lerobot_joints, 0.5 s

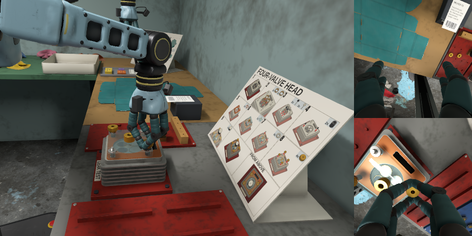R joints 38 94 -51 114 -92 77 -100, 373 -433 922, 0 0 -100, 52 -86 0, 0, tips 20 -4 130, 19 3 130, -19 5 130, -19 -3 130. L joints 104 32 -90 84 -79 99 -37, 517 134 1090, 0 0 -100, 0 -100 0, 112, tips 19 66 131, 19 -66 131, -19 -66 131, -19 66 131. Torso joints 714. Base. Camera 155 -934 1213, 47 80 -38, 87 -48 7
{"right_j1.pos": 38.2, "right_j2.pos": 94.5, "right_j3.pos": -51.0, "right_j4.pos": 113.9, "right_j5.pos": -91.9, "right_j6.pos": 77.0, "right_j7.pos": -100.0, "right_grip.pos": 0, "right_thumb_x.pos": 19.6, "right_thumb_y.pos": -4.0, "right_thumb_z.pos": 130.0, "right_index_x.pos": 18.6, "right_index_y.pos": 2.6, "right_index_z.pos": 130.3, "right_middle_x.pos": -18.6, "right_middle_y.pos": 4.5, "right_middle_z.pos": 130.1, "right_ring_x.pos": -18.6, "right_ring_y.pos": -2.6, "right_ring_z.pos": 130.0, "left_j1.pos": 103.6, "left_j2.pos": 31.8, "left_j3.pos": -89.9, "left_j4.pos": 83.5, "left_j5.pos": -79.2, "left_j6.pos": 98.5, "left_j7.pos": -37.5, "left_grip.pos": 100, "left_thumb_x.pos": 18.6, "left_thumb_y.pos": 66.1, "left_thumb_z.pos": 131.0, "left_index_x.pos": 18.6, "left_index_y.pos": -66.1, "left_index_z.pos": 131.0, "left_middle_x.pos": -18.6, "left_middle_y.pos": -66.1, "left_middle_z.pos": 131.0, "left_ring_x.pos": -18.6, "left_ring_y.pos": 66.1, "left_ring_z.pos": 131.0, "t1.pos": 714.1, "forward.pos": 0.0, "left.pos": 0.0, "turn_left.pos": 0.0}

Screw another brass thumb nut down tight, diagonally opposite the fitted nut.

{"right_j1.pos": 37.0, "right_j2.pos": 94.5, "right_j3.pos": -49.8, "right_j4.pos": 114.1, "right_j5.pos": -92.0, "right_j6.pos": 76.8, "right_j7.pos": -24.9, "right_grip.pos": 0, "right_thumb_x.pos": 19.0, "right_thumb_y.pos": 4.8, "right_thumb_z.pos": 125.9, "right_index_x.pos": 18.6, "right_index_y.pos": -10.7, "right_index_z.pos": 123.1, "right_middle_x.pos": -18.6, "right_middle_y.pos": -9.8, "right_middle_z.pos": 122.4, "right_ring_x.pos": -18.6, "right_ring_y.pos": 9.6, "right_ring_z.pos": 123.4, "left_j1.pos": 103.6, "left_j2.pos": 31.8, "left_j3.pos": -89.9, "left_j4.pos": 83.4, "left_j5.pos": -79.2, "left_j6.pos": 98.5, "left_j7.pos": -37.5, "left_grip.pos": 100, "left_thumb_x.pos": 18.6, "left_thumb_y.pos": 66.1, "left_thumb_z.pos": 131.0, "left_index_x.pos": 18.6, "left_index_y.pos": -66.1, "left_index_z.pos": 131.0, "left_middle_x.pos": -18.6, "left_middle_y.pos": -66.1, "left_middle_z.pos": 131.0, "left_ring_x.pos": -18.6, "left_ring_y.pos": 66.1, "left_ring_z.pos": 131.0, "t1.pos": 714.2, "forward.pos": 0.0, "left.pos": 0.0, "turn_left.pos": 0.0}
